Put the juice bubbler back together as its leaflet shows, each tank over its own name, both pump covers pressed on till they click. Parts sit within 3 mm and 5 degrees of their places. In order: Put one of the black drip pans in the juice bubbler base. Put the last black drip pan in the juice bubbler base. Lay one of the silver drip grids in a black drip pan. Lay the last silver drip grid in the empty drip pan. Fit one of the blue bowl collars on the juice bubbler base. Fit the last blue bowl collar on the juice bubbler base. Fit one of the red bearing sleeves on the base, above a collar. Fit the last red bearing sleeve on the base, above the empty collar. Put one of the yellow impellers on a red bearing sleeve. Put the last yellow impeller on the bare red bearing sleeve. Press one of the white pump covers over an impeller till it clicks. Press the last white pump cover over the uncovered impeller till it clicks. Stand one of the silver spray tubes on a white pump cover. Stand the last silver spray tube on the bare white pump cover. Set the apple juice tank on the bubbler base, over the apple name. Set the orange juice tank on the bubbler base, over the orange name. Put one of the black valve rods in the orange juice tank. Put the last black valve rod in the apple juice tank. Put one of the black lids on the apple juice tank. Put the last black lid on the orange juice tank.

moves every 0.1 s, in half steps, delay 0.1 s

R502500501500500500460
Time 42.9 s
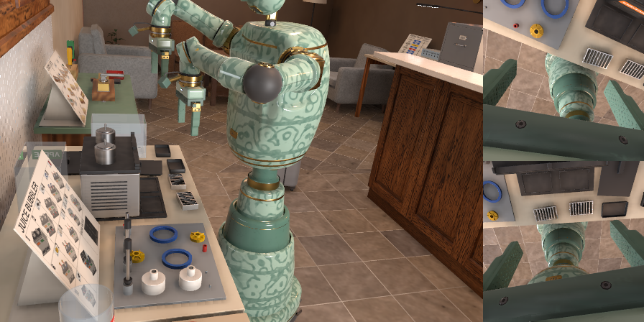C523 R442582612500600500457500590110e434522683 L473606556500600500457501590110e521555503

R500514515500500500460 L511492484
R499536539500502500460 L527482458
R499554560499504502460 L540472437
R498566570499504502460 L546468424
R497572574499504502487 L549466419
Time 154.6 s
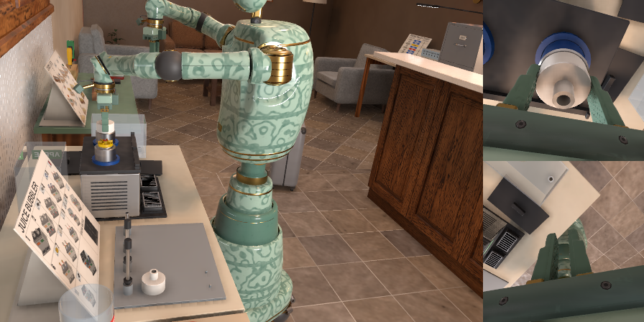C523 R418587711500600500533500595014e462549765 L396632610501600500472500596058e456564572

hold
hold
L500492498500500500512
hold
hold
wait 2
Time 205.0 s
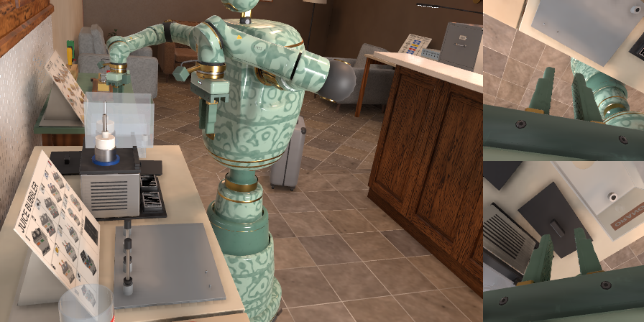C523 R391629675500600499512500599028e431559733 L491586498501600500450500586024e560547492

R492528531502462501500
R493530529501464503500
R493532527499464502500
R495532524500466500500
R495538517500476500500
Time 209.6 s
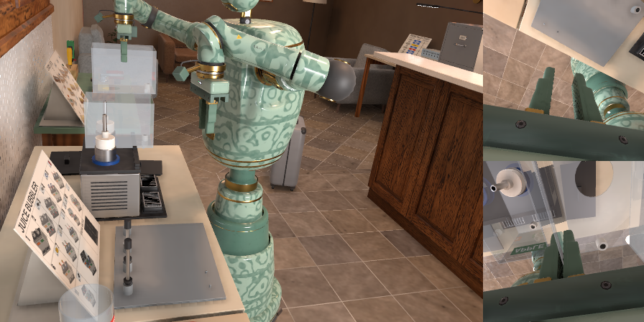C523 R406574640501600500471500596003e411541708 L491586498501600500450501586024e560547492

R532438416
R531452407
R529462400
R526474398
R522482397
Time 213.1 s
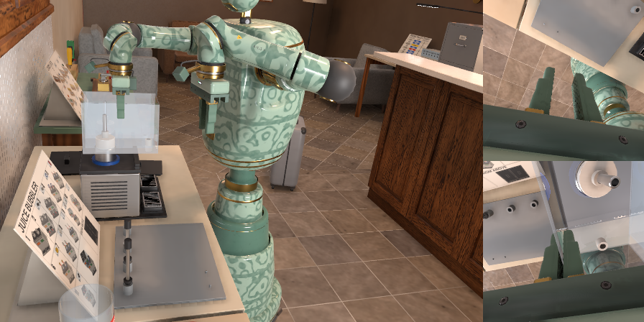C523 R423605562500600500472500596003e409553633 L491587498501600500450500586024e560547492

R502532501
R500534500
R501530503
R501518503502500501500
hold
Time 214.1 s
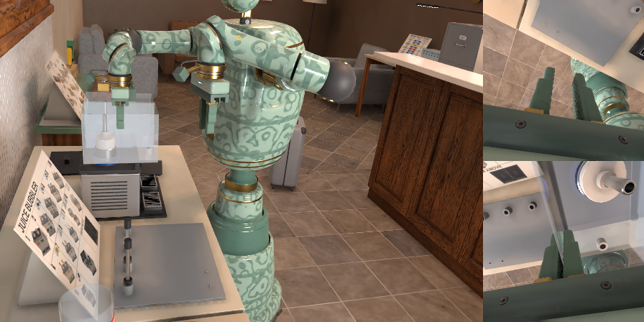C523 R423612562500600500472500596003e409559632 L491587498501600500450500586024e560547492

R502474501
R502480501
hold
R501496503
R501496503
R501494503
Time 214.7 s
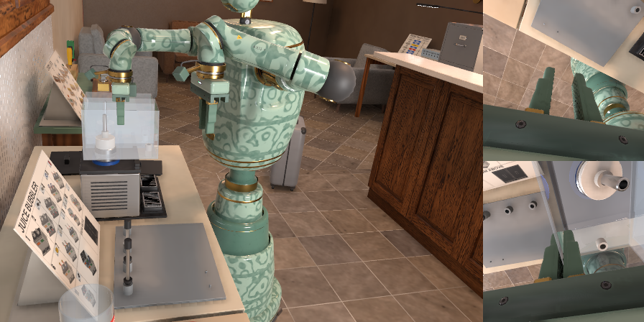C523 R423609562500600500472500596003e409557632 L491587498501600500450500586024e560547492

R501488503
R503482503
R503480503500500500500
R503482503
R501488503
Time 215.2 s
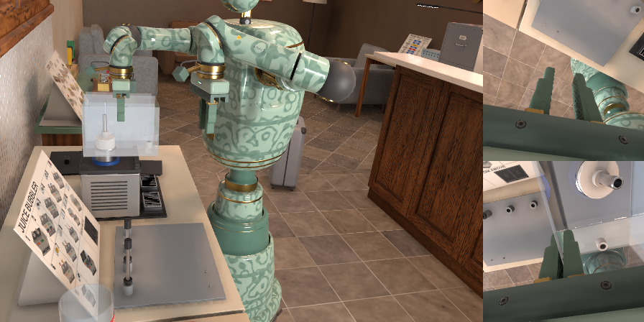C523 R423606562500600500472500596003e409555633 L491587498501600500450500586024e560547492

R502498501
R502514501
R502530501
R501536503
R501534503
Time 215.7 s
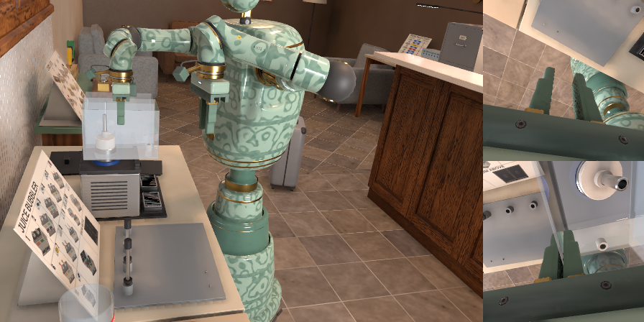C523 R423610562500600500472500596003e409557633 L491587498501600500450500586024e560547492

R501518503
hold
hold
R501498503500500500512
hold
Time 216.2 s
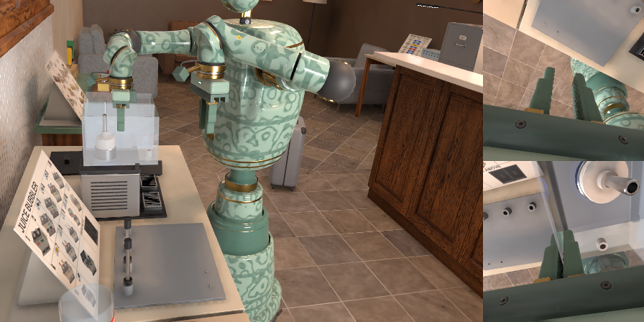C523 R423614562500600499472501596015e409560633 L491587498501600500450500586024e560547492

R502500501
hold
hold
hold
R501478503 L480522486500504500514
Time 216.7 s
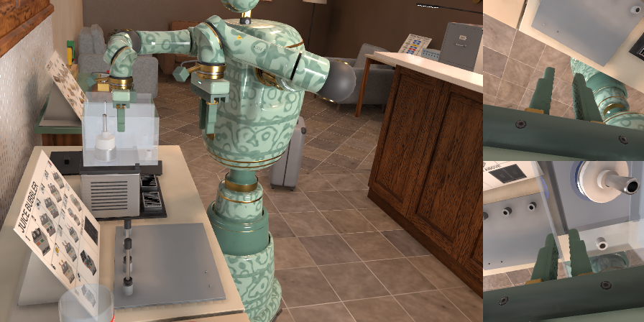C523 R423614562500600500472500596015e409560633 L491587498501600500450500586024e560547492

R501456503 L458548470500508500500
R500446500e501472496 L445566461500510500500
R499446504 L438572456499510502500
R491452533500504500500 L437576453499510502500
R482460566500508500500 L437578453499512502500
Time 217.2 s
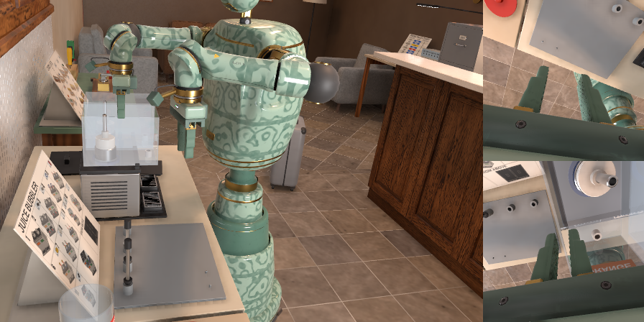C523 R422601565500600500473500596015e408552636 L477604488502600501457500590038e547549489

R475472589501510498500 L435576457499512504500
R474482597503512499500 L435574457497512503500
R473488601502512501500e475502595 L435576457497512501500
R473490601502512501500 L435578457499512502500
R473490601501512498500 L438580460499512504500
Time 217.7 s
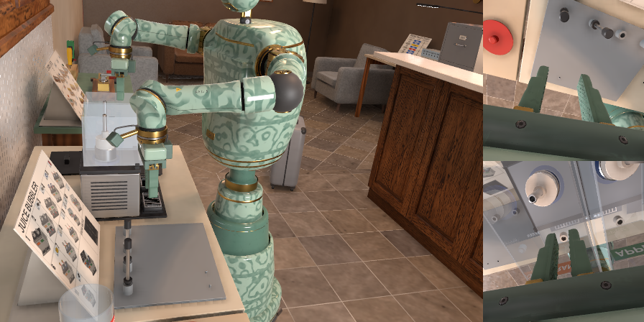C523 R415596590499600499483500598015e400550660 L459625476502600501468500595038e528557489

R472488603501512498500 L445582465499510504500
R471486600503512499500 L466570478497506503500
R471484600503512499500 L483560489497504503500
R473480599503512499500 L494534498
R475478600502512501500e522500595 L500510500
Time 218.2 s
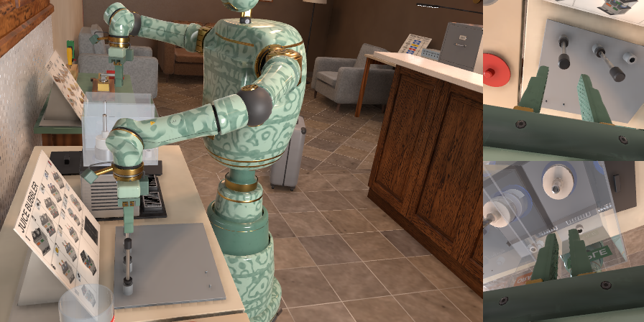C523 R408593614500600500492500600015e401549683 L451642470501600501473500596038e516566492

R476480603502512501500e530500596 Le499492497
R476484603503512499500
R474486602501512498500
R473488601501512498500
R470492598502508501500
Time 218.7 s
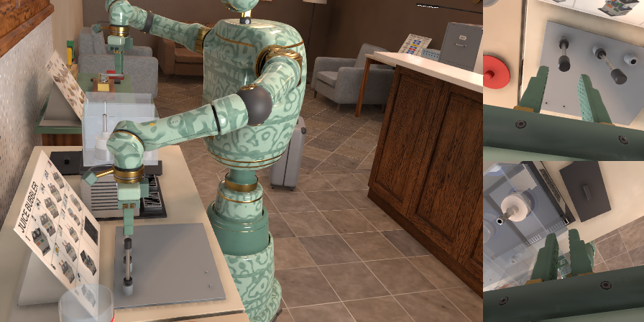C523 R401588641500600499504501600015e410549709 L451642470501600500473500596038e516565492

R470492591502504501500
R477494575
R482496555
R491498529
hold
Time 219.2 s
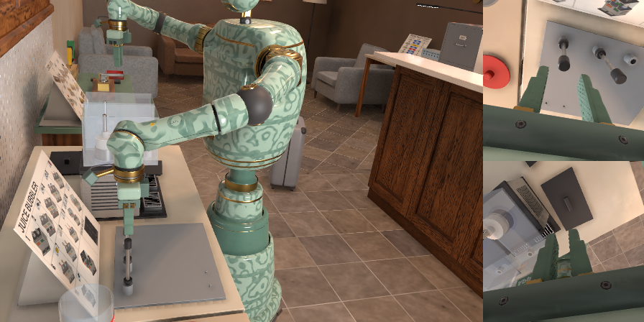C523 R394586661500600500506500600015e421551725 L451642470501600500473500596038e516565492

hold
hold
L499520502501502498500
L499542502
L500546500
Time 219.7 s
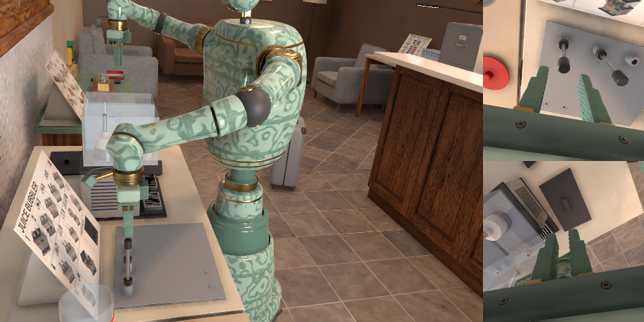C523 R394586661500600500506500600015e421550725 L451645471501600500474500597038e515566493

L500538500
L502534501
L502530501
L500518500
hold
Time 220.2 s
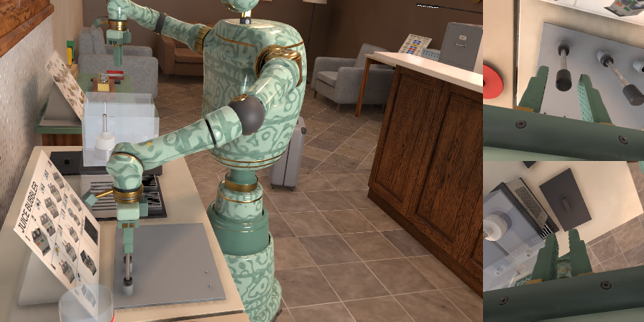C523 R394586661500600500506500600015e421550725 L451655471502600500474500597038e512572495

hold
hold
L502500501500500500462
hold
hold
hold
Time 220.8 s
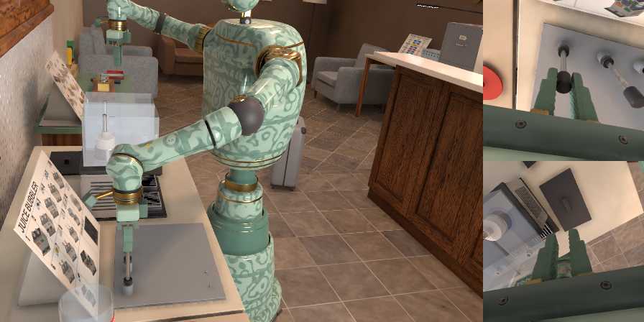C523 R394586661500600500506500600015e421550725 L451656471502600500474500597017e512573495

L500486500
L500464500
L501446503
L502436505
L499428514
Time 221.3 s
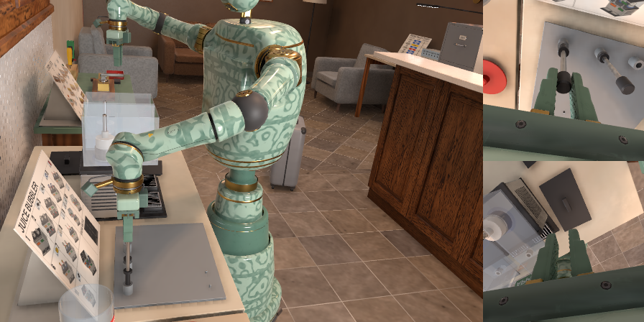C523 R394586661500600500506500600015e421550725 L451645471501600500474500597017e515568493

L497414529
L496404542e516446491
L494402547
L494404552
L494406552
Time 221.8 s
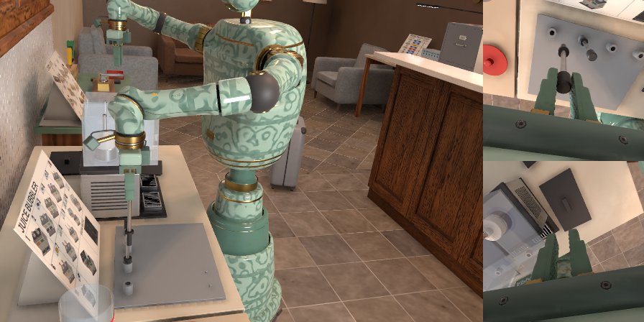C523 R394586661500600500506500600015e421550725 L450623480501600500474501597017e519557491

L494406553
L493408555501498498500
L491408559
L493408562
L493412566
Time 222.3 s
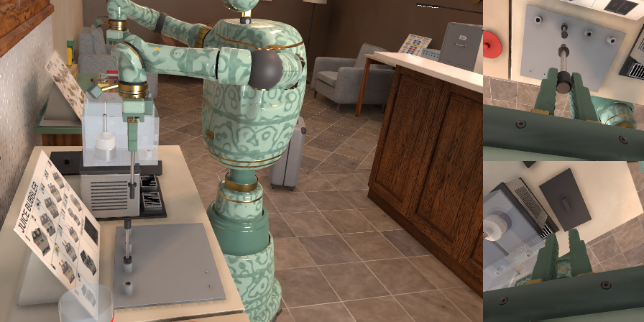C523 R394586661500600501506499600015e421550725 L447596497501600499473501596017e519542493

L492416570
L489422575
L487428581
L487436585
L490444591
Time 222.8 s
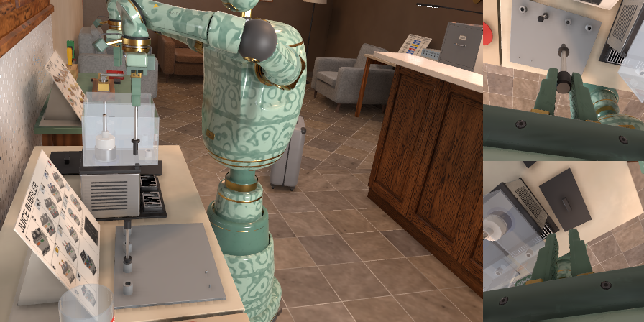C523 R394586661500600501506499600015e421550725 L445577515501600499473501596017e514530497

L487454596
L487466603
L489476603
L491480604
L494484605
